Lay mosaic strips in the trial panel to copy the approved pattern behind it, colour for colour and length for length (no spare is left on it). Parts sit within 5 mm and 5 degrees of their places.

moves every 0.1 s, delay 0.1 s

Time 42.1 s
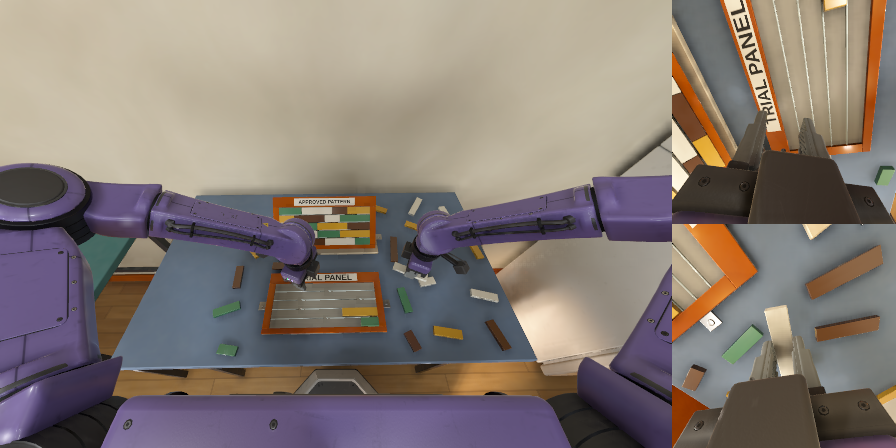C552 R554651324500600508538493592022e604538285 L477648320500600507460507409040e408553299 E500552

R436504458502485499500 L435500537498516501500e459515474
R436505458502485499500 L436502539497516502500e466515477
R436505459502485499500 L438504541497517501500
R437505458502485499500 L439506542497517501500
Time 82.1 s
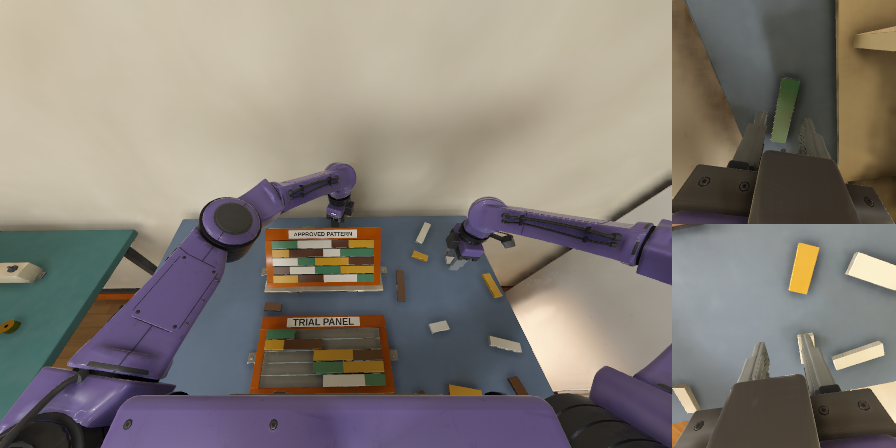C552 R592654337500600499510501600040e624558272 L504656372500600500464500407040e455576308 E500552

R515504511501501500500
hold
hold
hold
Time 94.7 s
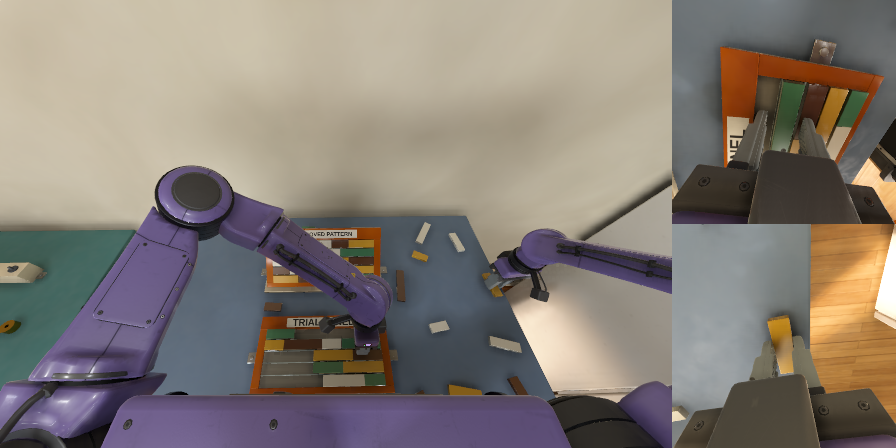C552 R622662320500600500599500511022e630553257 L518660281500599485501485401040e450560308 E500552

R465474488498485500500e495481493 L459479513502496501500e457479497
R452477483498480500500e494481496 L444482517502494501500e444478494
R444482481497477500500e494484500 L435486521503493501500e436479489
R441487479497475500500e493487504 L430490522503493501500e431483485
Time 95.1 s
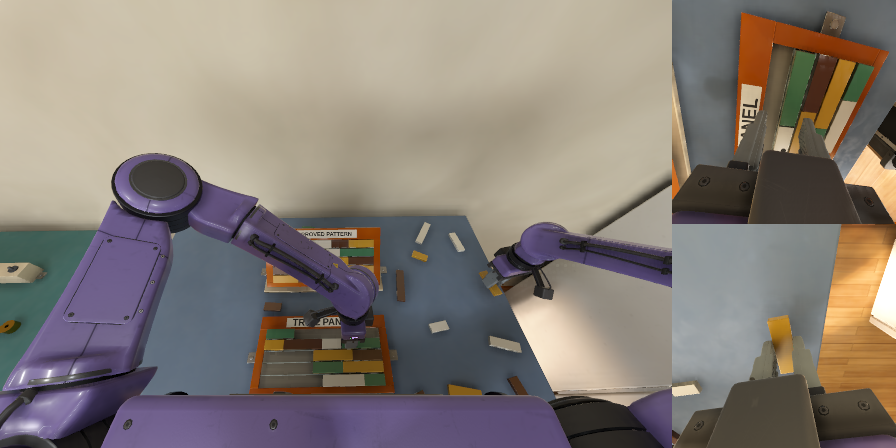C552 R613655318500600499597500524022e628547255 L508654284500599487504487401040e438554307 E500552

R440491479497475501500e493490509 L429493522503493501500e429487479
R439494479497475501500e492493513 L428495522502493502500e429491474
R439496479497475502500 L428496522502493502500e429494468
R439498479497475502500 L428497522502493502500e431499463
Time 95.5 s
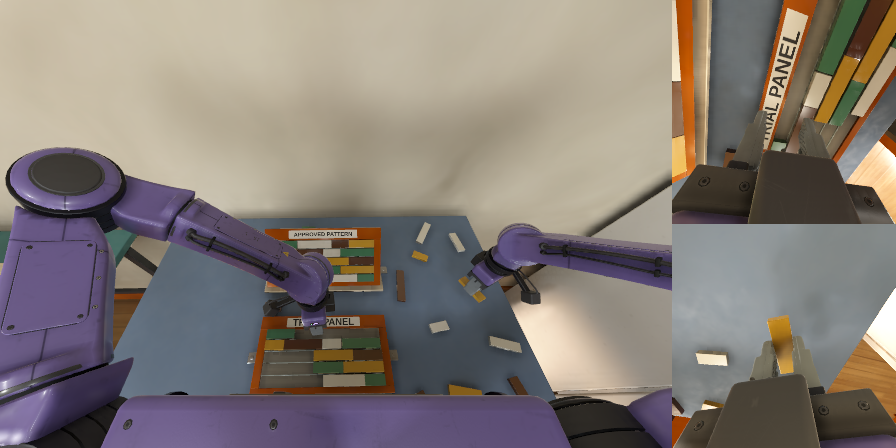C552 R595651311501600496588501548022e626543257 L487651291501599490512490401040e417549302 E500552

R439499479497474502500 L428498522503493501500
R439501479497474502500 L428499522503493501500
R439502479498474502500e478495537 L427500522503493501500
R438503479498475503500e474497540 L427501522503493501500
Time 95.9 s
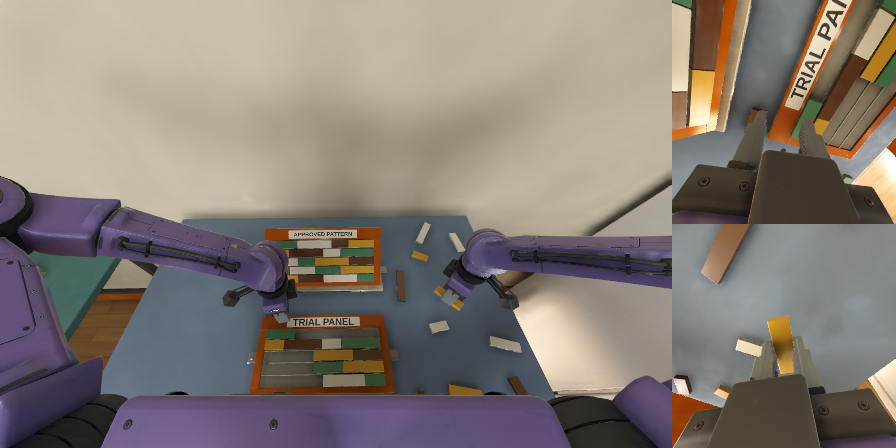C552 R577651305501600493571504570022e622541265 L465650298501600493520493402040e395549289 E500552

R438503478497475503500e470498541 L427501522503493501500e449521440
R439504478497475503500e465499543 L427501522503493501500e455526439
R439504479497475504500e461501543 L427501522502493501500e462531439
R438504479497475504500e457503543 L428501523502493501500e469535442
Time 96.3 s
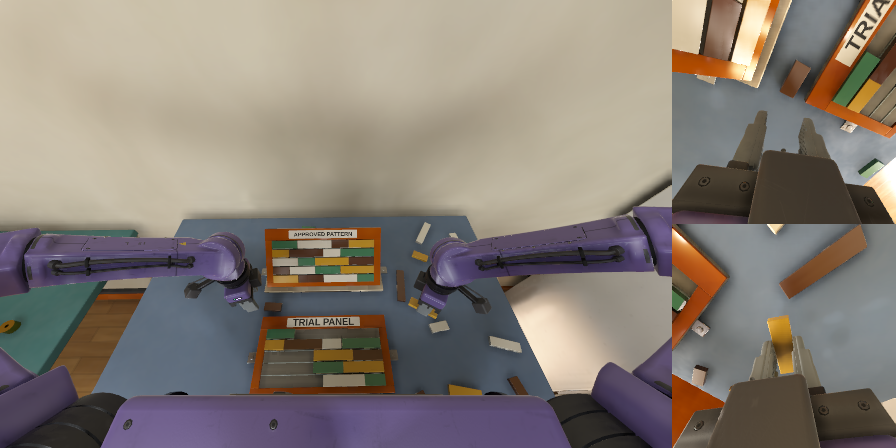C552 R558652299501600491550507586022e613540278 L443650305501600496527496404040e378555271 E500552

R438504479497475504500e454505541 L430501522502494502500
R439505479497475504500e452508539 L435501520502494502500
R441505480497476504500e452510535 L445502516502495502500
R445506482498478504500e454511530 L456502513502496501500
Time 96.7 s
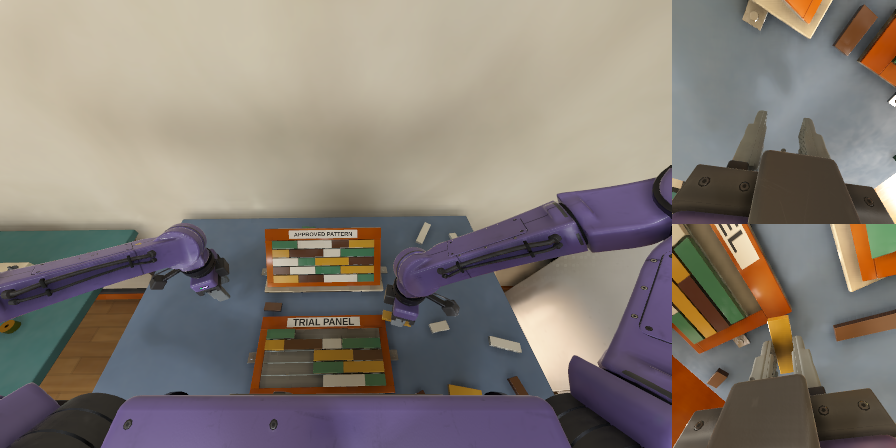C552 R539653292501599488525512596022e599541291 L422650312501600498533498406040e369565254 E500552

R454506485498482504500 L472502508
R465506488499486503500
R478505493499491502500 L494500502
hold
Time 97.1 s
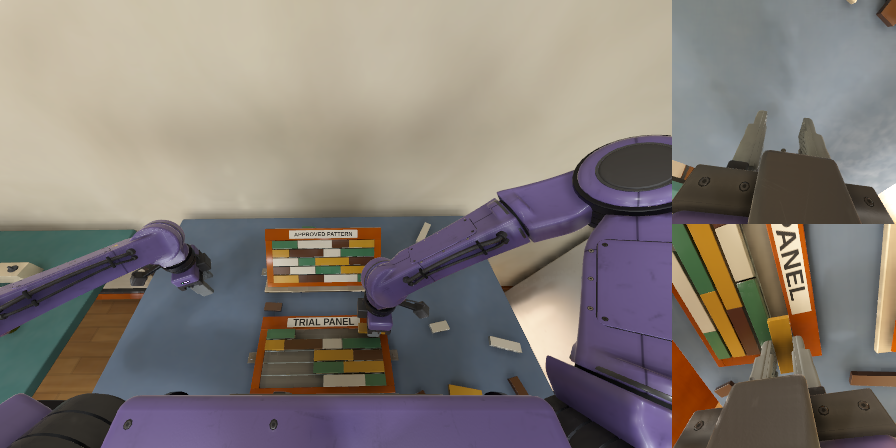C552 R524655287501599486503514599022e586544299 L411650315501600500537500407040e368572247 E500552

hold
L500500500
hold
hold
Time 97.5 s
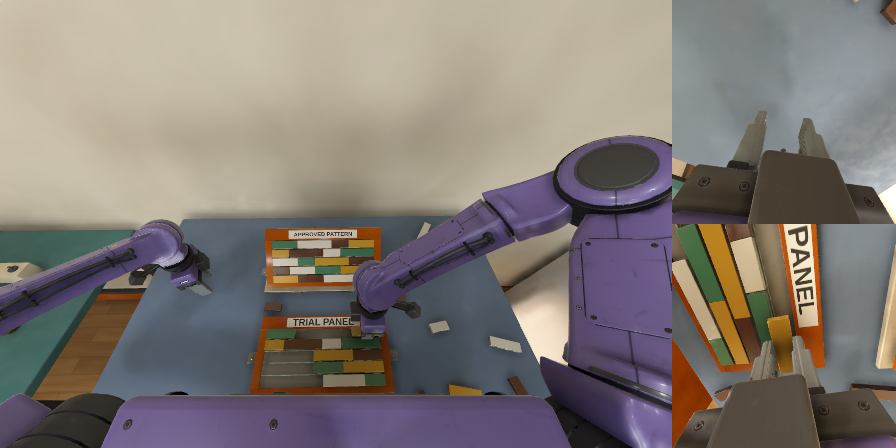C552 R521656286500599485499515599022e583545301 L410650316500600500537500407040e368572247 E500552

R499505501
R498511501
R499515501
R500515500
R501511501
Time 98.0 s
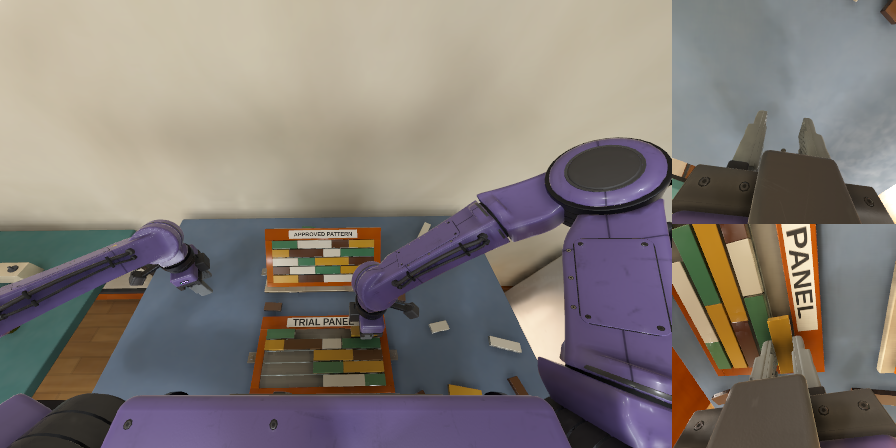C552 R521658287500599485499515599022e581546302 L410650316500600500537500407040e368572247 E500552

R501507502
R502504502
hold
hold
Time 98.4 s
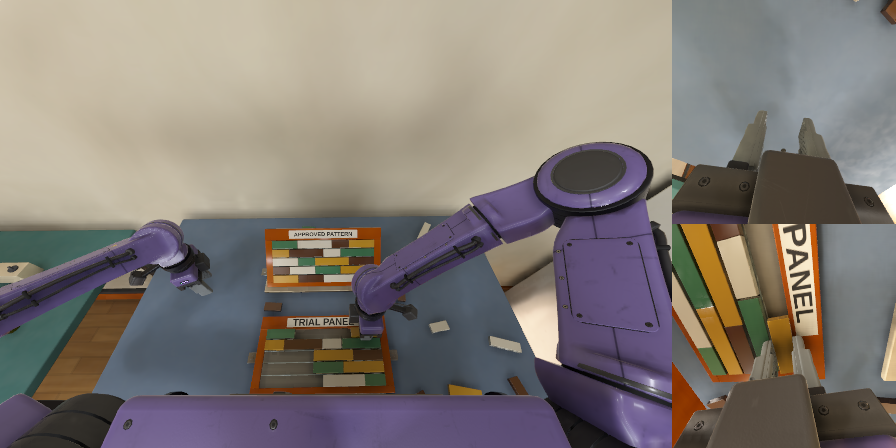C552 R521661287500599485499515599022e580548303 L410650316500600500537500407040e368572247 E500552

R502500502
hold
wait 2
R501500501501500500518
hold
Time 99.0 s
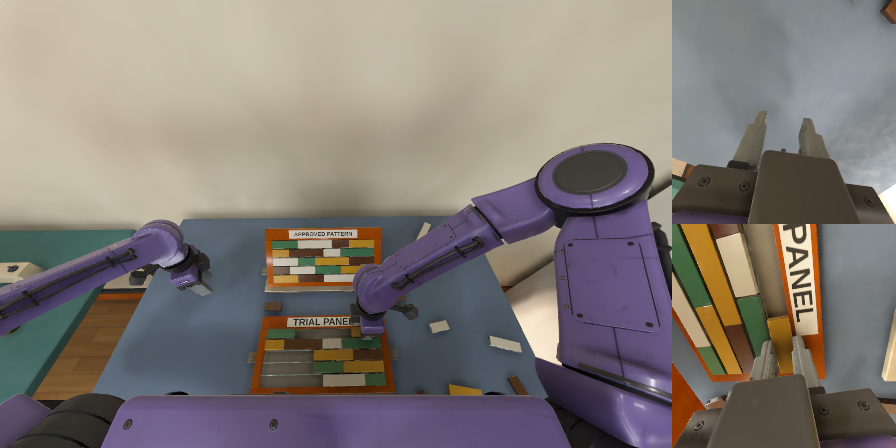C552 R521661287500599485499515599022e581548303 L410650316500600500537500407040e368572247 E500552

hold
hold
R500499500
R500493500e505499498
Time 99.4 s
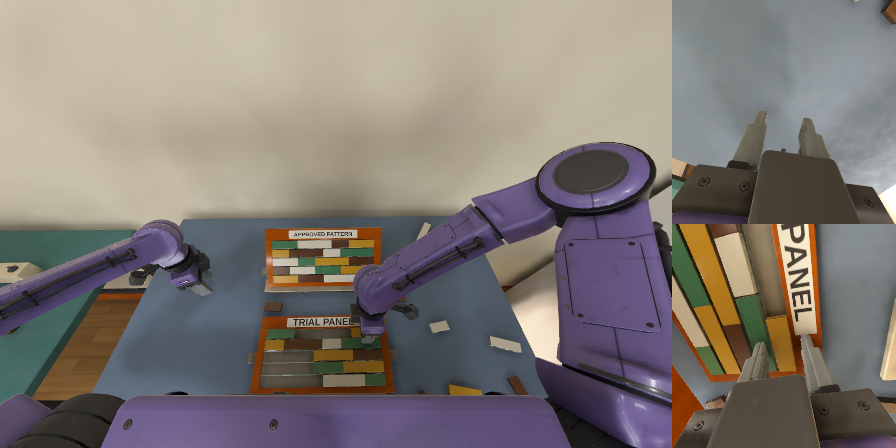C552 R521661287500599486499514599040e581548302 L410650316500600500537500407040e368572247 E500552

R502486502
R509480508500497500500
R517477517501493501500
R530478530502488502500
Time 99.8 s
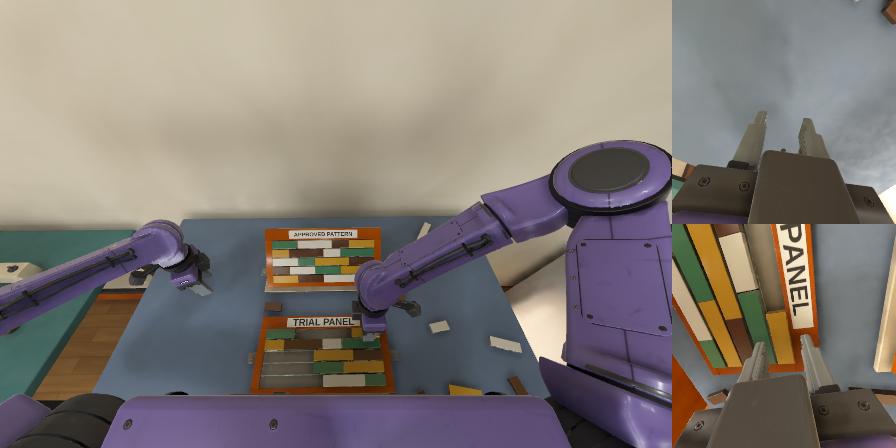C552 R523657288500599486497514599040e583547301 L410650316500600500537500407040e368572247 E500552

R540481541502484502500e551499475
R547486550502481502500e553506474
R550490554503479502500e549511474
R550494557503479502500e542514477
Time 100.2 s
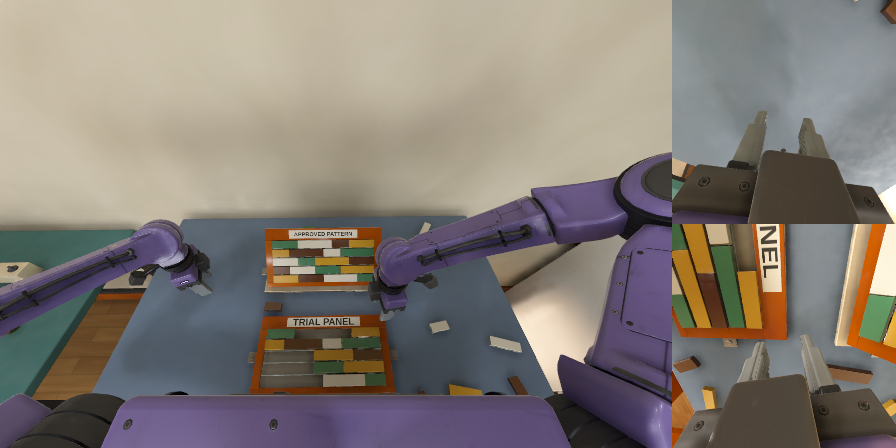C552 R534651301500599488481512597040e597545294 L410650316500600500537500407040e368572247 E500552

R549496559503479502500e534515480
R548499560503479501500e527518485
R547501562504479501500
R545503563504479501500
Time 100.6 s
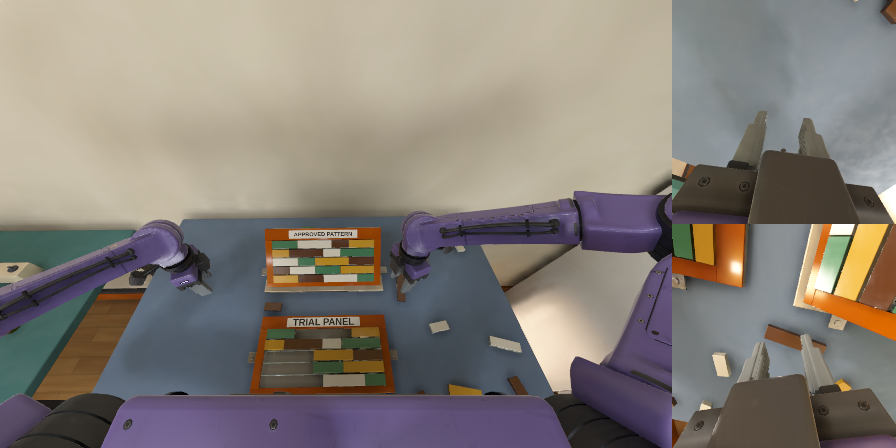C552 R549650319500600491459508591040e609550288 L410650316500600500537500407040e368572247 E500552

R543504565504479501500
R541505566504478501500
R539506566504478501500
R538507566504478501500e493522513
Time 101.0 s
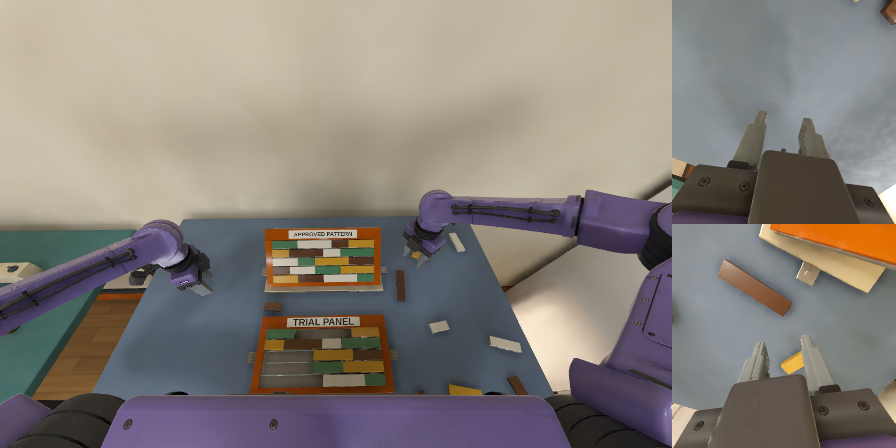C552 R562651338500600494440504580040e612555287 L410650316500600500537500407040e368572247 E500552

R538508566504479500500e489524516
R537508564504480500500
R534508559504481500500
R528508549503484500500
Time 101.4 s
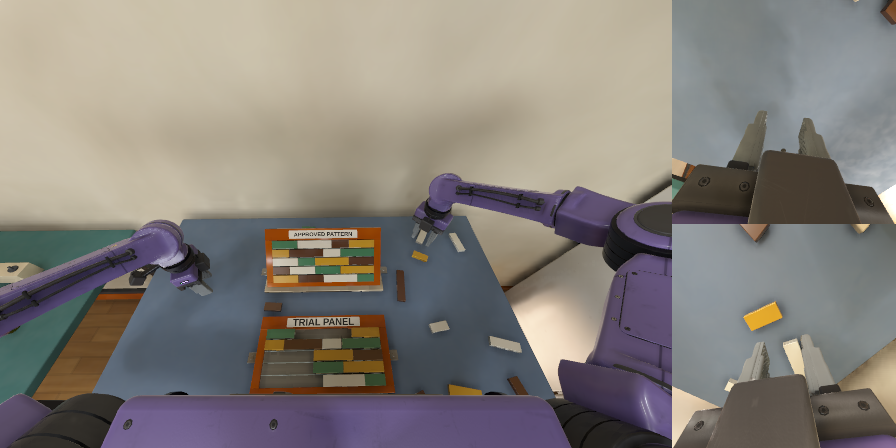C552 R574654358500600497423502564040e609562291 L410650316500600500537500407040e368572247 E500552

R521507538503488500500
R513505524
R506503513502496500500
hold
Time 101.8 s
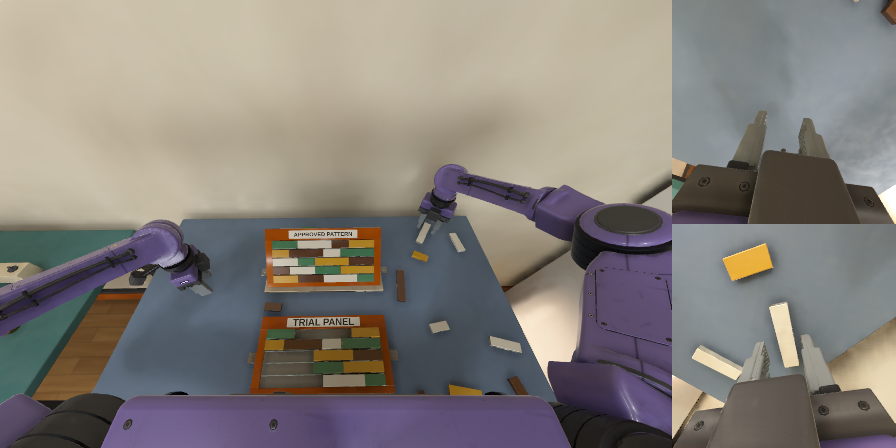C552 R581656369500600499416500554040e605567296 L410650316500600500537500407040e368572247 E500552

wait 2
R500500500
R500501500
R500506500
R500512500
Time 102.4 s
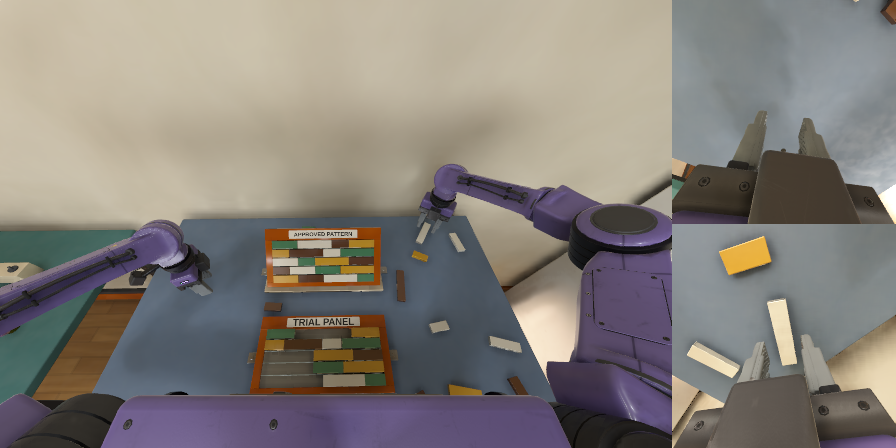C552 R581656370500600500415500553040e604568296 L410650316500600500537500407040e368572247 E500552

R500517500
R500518500
R500516500
R500513500
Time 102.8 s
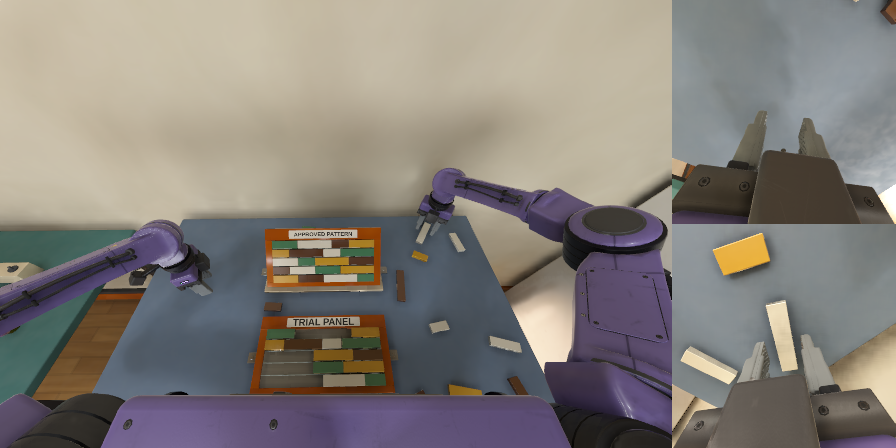C552 R581660370500600500415500553040e603570297 L410650316500600500537500407040e368572247 E500552

R500509500
R500506500
hold
hold
